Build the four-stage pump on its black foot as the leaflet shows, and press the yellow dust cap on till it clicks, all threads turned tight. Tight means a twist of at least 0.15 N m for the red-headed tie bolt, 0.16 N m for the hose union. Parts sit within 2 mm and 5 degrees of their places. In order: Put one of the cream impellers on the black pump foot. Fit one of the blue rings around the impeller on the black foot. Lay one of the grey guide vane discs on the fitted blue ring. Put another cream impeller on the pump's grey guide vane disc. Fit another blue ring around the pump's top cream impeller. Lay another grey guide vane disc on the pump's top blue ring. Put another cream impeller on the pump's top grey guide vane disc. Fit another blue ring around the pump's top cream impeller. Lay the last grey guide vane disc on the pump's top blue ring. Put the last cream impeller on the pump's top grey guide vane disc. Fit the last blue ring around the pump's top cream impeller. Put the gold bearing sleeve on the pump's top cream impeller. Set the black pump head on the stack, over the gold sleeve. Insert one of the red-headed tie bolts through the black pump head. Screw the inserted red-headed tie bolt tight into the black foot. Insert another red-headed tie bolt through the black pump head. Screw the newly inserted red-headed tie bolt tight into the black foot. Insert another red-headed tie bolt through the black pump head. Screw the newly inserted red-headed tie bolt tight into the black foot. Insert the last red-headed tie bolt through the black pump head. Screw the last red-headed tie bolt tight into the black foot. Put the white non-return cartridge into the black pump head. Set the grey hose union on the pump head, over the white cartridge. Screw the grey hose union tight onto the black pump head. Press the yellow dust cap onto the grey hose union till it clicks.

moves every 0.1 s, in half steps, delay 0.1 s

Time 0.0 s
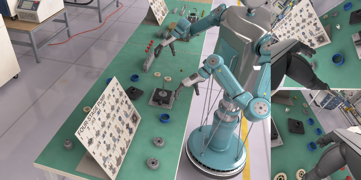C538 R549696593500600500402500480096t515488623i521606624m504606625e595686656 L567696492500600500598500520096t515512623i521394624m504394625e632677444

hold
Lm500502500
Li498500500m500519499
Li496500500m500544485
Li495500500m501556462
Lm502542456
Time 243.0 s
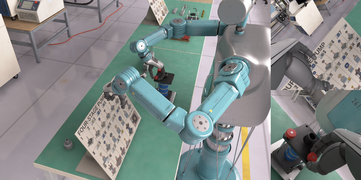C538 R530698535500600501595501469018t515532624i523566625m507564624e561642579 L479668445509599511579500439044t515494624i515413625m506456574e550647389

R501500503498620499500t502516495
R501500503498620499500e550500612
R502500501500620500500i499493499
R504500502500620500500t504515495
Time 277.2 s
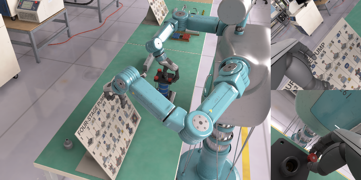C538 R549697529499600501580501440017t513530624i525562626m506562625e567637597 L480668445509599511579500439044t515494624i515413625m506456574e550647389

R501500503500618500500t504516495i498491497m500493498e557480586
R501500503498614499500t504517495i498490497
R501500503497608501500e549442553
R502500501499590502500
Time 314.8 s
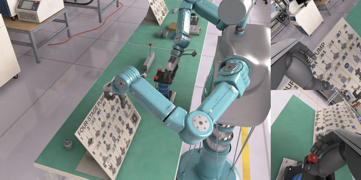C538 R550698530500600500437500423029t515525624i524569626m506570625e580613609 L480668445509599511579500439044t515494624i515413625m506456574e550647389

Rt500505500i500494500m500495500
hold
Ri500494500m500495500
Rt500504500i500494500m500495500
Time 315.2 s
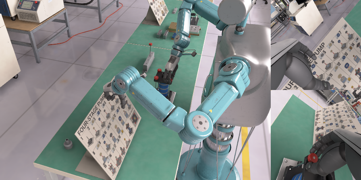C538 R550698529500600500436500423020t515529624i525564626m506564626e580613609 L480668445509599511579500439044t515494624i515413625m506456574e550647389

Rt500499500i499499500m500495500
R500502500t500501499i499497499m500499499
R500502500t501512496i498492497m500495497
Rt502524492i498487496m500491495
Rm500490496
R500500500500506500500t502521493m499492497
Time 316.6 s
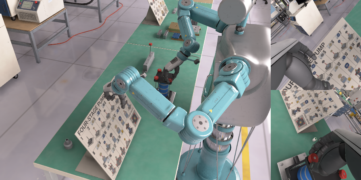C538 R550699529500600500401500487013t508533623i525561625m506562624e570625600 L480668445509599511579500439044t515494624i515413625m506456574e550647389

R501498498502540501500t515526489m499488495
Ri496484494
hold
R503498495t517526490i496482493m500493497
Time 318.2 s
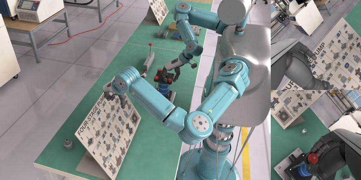C538 R550698529500600500401500511030t514524624i524570625m506570625e567626595 L480668445509599511579500439044t515494624i515413625m506456574e549647389

hold
Rt501500500
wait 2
R500498500
R500496500500494500500
R500494500500454500500
R499496502501410498500e553476579
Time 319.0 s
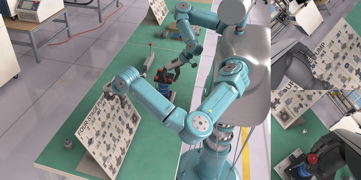C538 R550698529500600500400500497030t515524624i524570625m506569626e569625599 L479668445509599511579500439044t515494624i515413625m506456574e549647389

R500502504499390497500e565468583
R499506502498394499500
R498502499496434503500
R498498499496476503500
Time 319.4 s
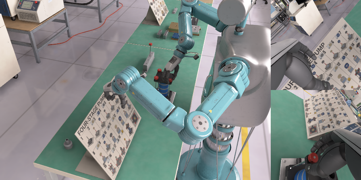C538 R550698529500600500424500435030t515524624i524570625m506569626e580619611 L479668445509599511579500439044t515494624i515413625m506456574e549647389

R500500500
hold
hold
hold
Rt500504500i500496500m500495500
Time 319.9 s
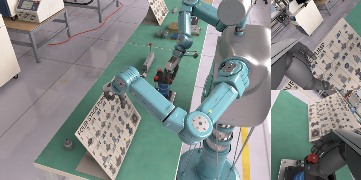C538 R550698529500600500425499433030t515524624i524570625m506569626e580619611 L480668445509599511579500439044t515494624i515413625m506456574e549647389

R501502498501500498500
Rt500504500i500496500m500494499
Rt500504500i500496500m500494499
Ri500496500m500495500
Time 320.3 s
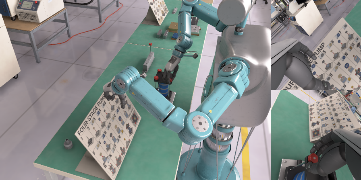C538 R550699529500600500425500433021t515528624i524565625m506564625e580619611 L479668445509599511579500439044t515494624i515413625m506456574e549647389

Rt500499500i500496500m500501500
Ri500495500m500501500
Rt501511497i499496498m500494497
R502500501t502522493i498491496m499488495
R502500501500504500500t502522493i498491496e497498496
R502500501500524500500e492506494
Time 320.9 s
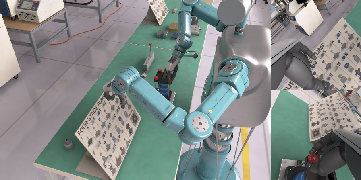C538 R550699529500600500425500434016t515531624i524562625m506562625e579619611 L479668445509599511579500439044t515494624i515413625m506456574e550647389

R500498500500544500500i499490497m500489496
R500498500500554500500
R500498500502556501500t505522492i498489496m500487494
R500498500502556501500t507525491i497489496m499485493
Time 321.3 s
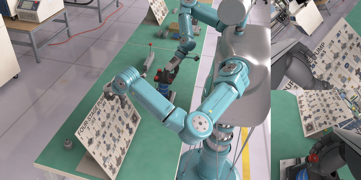C538 R550699529501600500408500460015t511531623i525561625m506563626e575623606 L479668445509599511579500439044t515494624i515413625m506456574e549647389

R500500500500556500500t509528489i497488496m499483492
R502500501500558500500t511528489e467510451
R502498501500554500500t513527489i497487495
R503498499502534501500t514527489
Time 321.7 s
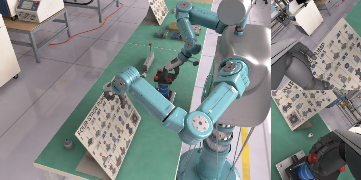C538 R550699529500600500400500501013t508533623i525561625m506561625e568627597 L479668446509599511579500439044t515494624i515413625m506456574e550647389

R502498496
Rt515526489i496485494m500486494
hold
Rt513520493i497488496m500490496
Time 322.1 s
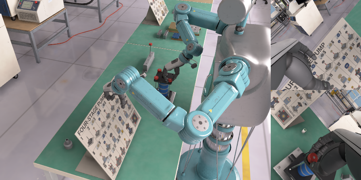C538 R550699530499600500401499511013t508533623i525562625m506561625e567627596 L479668446509599511579500439044t515494624i515413625m506456574e550647389

Rt504507499i499496499m499496499
Rt500499500i500501500m499500500
R502498496t500499500m500501500
R502496496498494499500t501498500i500502500m500502500
R501492498499464497500t501498500i500502500m500502499
R501490498501430498500t502494500i500506500m500505499e540474561
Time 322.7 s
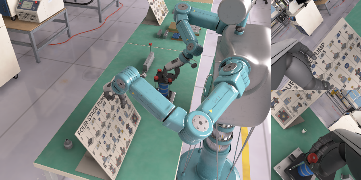C538 R550698529500600500400500506019t507530623i526564625m505564626e569626599 L479668445509599511579500439044t515494624i515413625m506456574e550647389

R500494500500414500500t505493501i499505500m501506499e551468567
R500498500500412500500t506495501
R499506502500412500500t505498501i499501500m501502500
R499512502498418499500i499500500e529466522
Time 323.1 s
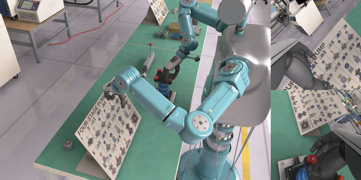C538 R550697529500600501415501447030t512524624i525569625m506570625e579620610 L480668445509599511579500439044t515494624i515413625m506456574e550647389

R497508501497448501500t502500500
hold
hold
hold
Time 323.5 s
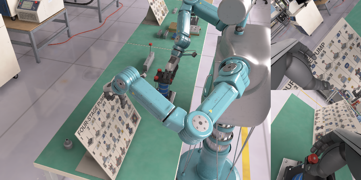C538 R550699529499600500435500424030t515524624i524569625m506570625e580617611 L480668445509599511579500439044t515494624i515413625m506456574e550647389

R499500502t500504500i500495500m500496500
hold
Rt500504500i500495500
Rt500504500i500495500m500496500
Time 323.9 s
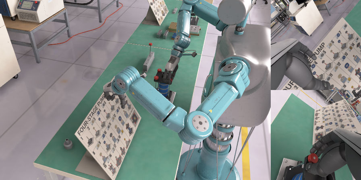C538 R550699529500600500435500424023t515527624i524565625m506566625e580617611 L480668445509599511579500439044t515494624i515413625m506456574e549647389

Ri500495500
Rt500499500i499500500m500496501
Rt501506499i499496499m500498500
Rt502521493i498489496m499492496
Rt504533487i498483494m499486493
R499500502500506500500t502526490i498486495m499489495
R500500500500526500500i497485495
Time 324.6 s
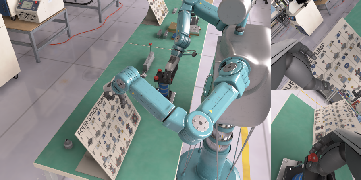C538 R550699529500600500435500424016t516531624i525562625m506562624e580617611 L480668445509599511579500439044t515494624i515413625m506456574e550647389

R500500500500550500500t502525490m500489495
R500500500500562500500t503527489i497484494m500488494e479532489
R500500500500564500500t506527489
R499500502500566500500t508528489i497484494m499485494
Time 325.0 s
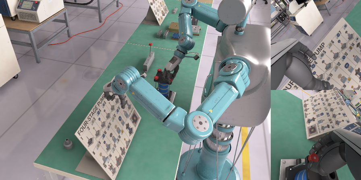C538 R550699529500600500412500453014t510532623i525560625m506563625e576624609 L480668445509599511579500439044t515494624i515413625m506456574e549647389

R499498502500566500500t511532486i496484493m499483492
R499498502502566501500t514534484i495484493m499481491e460512443
R499498502502562501500i495483493
R498498504502540501500t517532485
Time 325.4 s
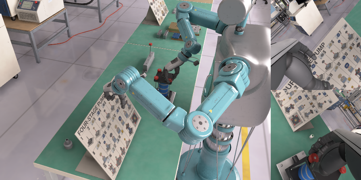C538 R550699529500600500400500498012t506534622i526559625m505563625e568629598 L479668445509599511579500439044t515494624i515413625m506456574e550647389

R500498504t519532485
hold
R501498503501502498500t521532485
Rt521532484i493483492
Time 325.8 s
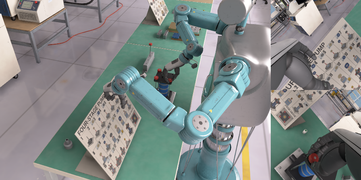C538 R550699529499600500400499510010t505535622i527558624m505563625e567629596 L479668445509599511579500439044t515494624i515413625m506456574e550647389

hold
Rt516525490i495486494m500486493
R502498501t506509498i499493498m500496499
Rt498500499i502497499m500503501
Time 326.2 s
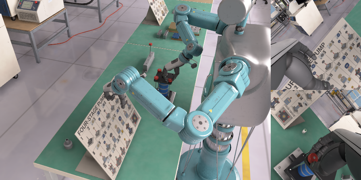C538 R550699530500600500401500510012t508534623i526561625m505560624e568629597 L479668446509599511579500439044t515494624i515413625m506456574e550647389

Rt497499499i501498499m500504501
Rt498499499i501499499m500504500
Rt500498500i500500499m500503500
Rt502494500i500506499m500506500
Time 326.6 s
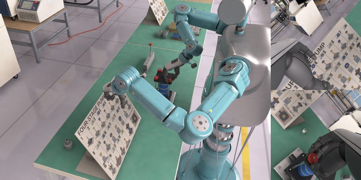C538 R550698529500600500401500511016t505532622i528561625m505565625e567629596 L479668445509599511579500439044t515494624i515413625m506456574e550647389

R500498500t506491502i498510500m500508501
R500492500t507493502i497509501m501505501
R500474500t507496502i497504501m501501501
R500454504m501499500
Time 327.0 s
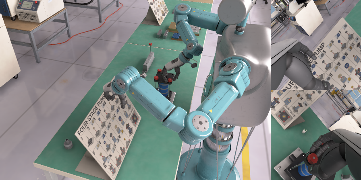C538 R550697529500600500401500510032t511524624i526571625m506572625e568628597 L480668445509599511579500439044t515494624i515413625m506456574e550647389

R494432524t503500500i499499500e528446533
R490416549
R487420577500498500500t501500500
R484438595500496500500
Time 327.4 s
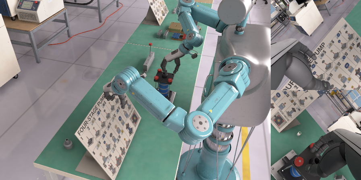C538 R549682536500600500401500510032t514524624i524570625m507570625e578617609 L479668445509599511579500439044t515494624i515413625m506456574e550647389

R480464609
R479486615500498500500
R479498620501498498500e609524572
R478500621e604524556
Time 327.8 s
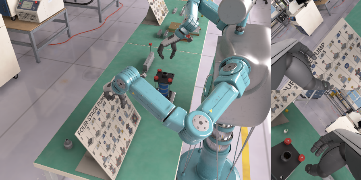C538 R544675560500600500400500508032t515523624i524570625m507570625e601620627 L480668445509599511579500439044t515494624i515413625m506456574e550647389

R479500620502498501500e599526544
R479500620502496501500e587528532
R479500620e573522520
R479500620500498500500
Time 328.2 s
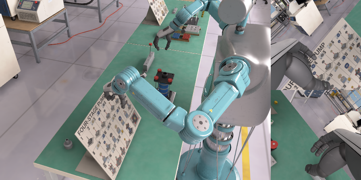C538 R540675586500600500400500506032t515523624i524570625m507570625e620625635 L480668445509599511579500439044t515494624i515413625m506456574e550647389

R477500619500498500500
R479500620502498501500
R479500620502496501500
R479500620
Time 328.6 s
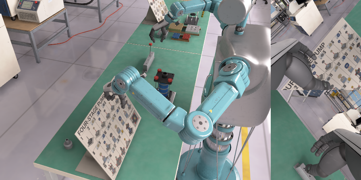C538 R535675612500600500400500504032t515523624i524570625m507570625e628629636 L480668445509599511579500439044t515494624i515413625m506456574e550647389

R479506620
R480516618502498501500e488500501
R481538607502496501500
R482560592
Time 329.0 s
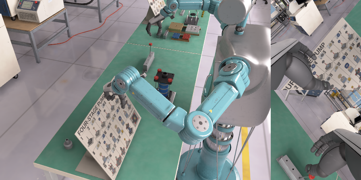C538 R531677638500600499400500502032t515523624i524570625m507570625e626630636 L480668445509599511579500439044t515494624i515413625m506456574e550647389

R486564570
R491550547502498501500
R497528523
hold
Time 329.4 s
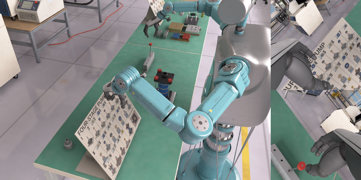C538 R528689651500600500400500501032t515523624i524570625m507570625e621634635 L479668445509599511579500439044t515494624i515413625m506456574e550647389

hold
hold
R498536499
R498570499
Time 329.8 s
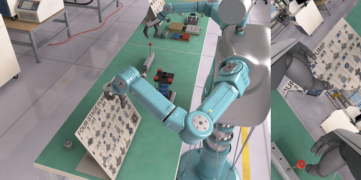C538 R528690651499600500400499501032t515523624i524570625m507570625e621634635 L480668445509599511579500439044t515494624i515413625m506456574e550647389

R500574500
R500556500
R500530500
R500510500
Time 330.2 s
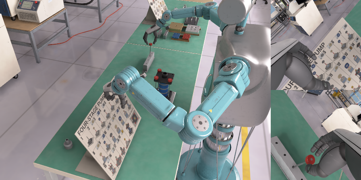C538 R528704651500600500400500501032t515523624i524570625m507570625e619639635 L480668445509599511579500439044t515494624i515413625m506456574e550647389

hold
hold
Rt500505500i500495500m500495500
hold
Ri500495500m500495500
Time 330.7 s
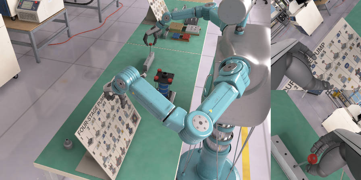C538 R528705651500600500400500501025t515526624i524567625m507567625e619639635 L480668445509599511579500439044t515494624i515413625m506456574e550647389

Rt500504500i500495500m500495500
Rt500504500i500495500m500495500
Rt500504500i500495500m500495500
Rt500502499i499499499m500499499
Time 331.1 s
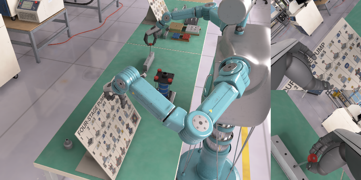C538 R528705651500600500400500501019t515528625i525562626m507563626e619639635 L480668445509599511579500439044t515494624i515413625m506456574e550647389

Rt501509498i499497499m500497498
Rt502515496i498495498m499494497
Rt502516495i499493498
R500498500i499491497m499492497
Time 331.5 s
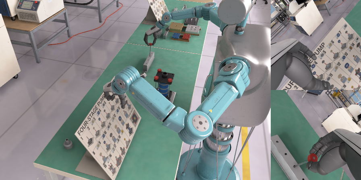C538 R528705651500600500400500501017t515531624i524563625m506563625e619639635 L480668445509599511579500439044t515494624i515413625m506456574e550647389

R500492500m500492497
R500476500t501514496
R501460498t501515496i498492498e501480503
R498438499
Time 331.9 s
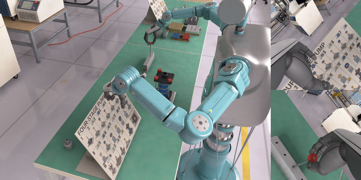C538 R528700651500600500400500501016t515530624i524562625m506562625e620637635 L480668445509599511579500439044t515494624i515413625m506456574e550647389

R500420500
R500414500
R503418495499494497500
R511430479499472497500
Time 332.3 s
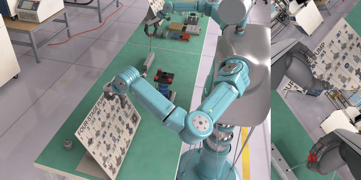C538 R528683651500600500400500499016t515530624i524562626m506562625e622632635 L480668445509599511579500439044t515494624i515413625m506456574e550647389

R520444461500448500500
R525458452500434500500
R527466449500430500500e494488499
R525470448500430500500
